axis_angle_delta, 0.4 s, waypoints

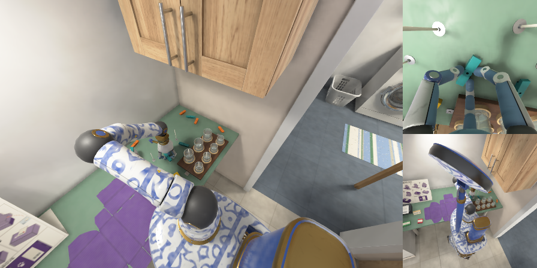R 438 -188 799, 0 0 -100, -23 -97 0, 22, tips 0 -21 147, 13 9 148, -16 10 146. Base. Head -54 50. Camera -15 89 1592, 38 -52 -77, -81 -59 0

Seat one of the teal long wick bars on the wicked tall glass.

position: 0.0 0.0 1.0; rotation: -0.02 0.03 -1.00 0.5; gripper: 0.3; thumb: 0.0 0.7 -0.2; index: -0.5 -0.5 -0.3; middle: 0.5 -0.3 -0.2
base: 0.0 0.0 0.0
